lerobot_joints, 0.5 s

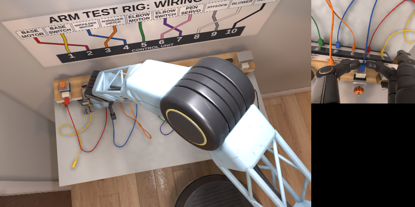R joints -29 60 8 85 -27 26 -36, 739 432 142, 21 4 -98, -4 100 3, 12, tips 0 -19 158, 30 103 173, 0 16 161, -30 94 176. Torso joints 765. Base. Camera 361 338 1157, 28 -8 -96, -27 -96 0
{"j1.pos": -28.9, "j2.pos": 60.2, "j3.pos": 7.9, "j4.pos": 85.5, "j5.pos": -27.0, "j6.pos": 25.7, "j7.pos": -36.2, "grip.pos": 8, "thumb_x.pos": 0.0, "thumb_y.pos": -19.2, "thumb_z.pos": 158.1, "index_x.pos": 30.3, "index_y.pos": 102.7, "index_z.pos": 173.5, "middle_x.pos": 0.0, "middle_y.pos": 15.6, "middle_z.pos": 161.1, "ring_x.pos": -30.3, "ring_y.pos": 94.4, "ring_z.pos": 176.3, "t1.pos": 764.9, "forward.pos": 0.0, "left.pos": 0.0, "turn_left.pos": 0.0}

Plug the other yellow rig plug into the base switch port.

{"j1.pos": -22.5, "j2.pos": 57.9, "j3.pos": 17.6, "j4.pos": 88.4, "j5.pos": -31.7, "j6.pos": 27.9, "j7.pos": -54.1, "grip.pos": 20, "thumb_x.pos": 0.0, "thumb_y.pos": -29.2, "thumb_z.pos": 158.0, "index_x.pos": 30.3, "index_y.pos": 120.2, "index_z.pos": 161.0, "middle_x.pos": 0.0, "middle_y.pos": 26.0, "middle_z.pos": 159.9, "ring_x.pos": -30.3, "ring_y.pos": 114.7, "ring_z.pos": 164.7, "t1.pos": 764.9, "forward.pos": -0.1, "left.pos": 0.0, "turn_left.pos": 0.0}
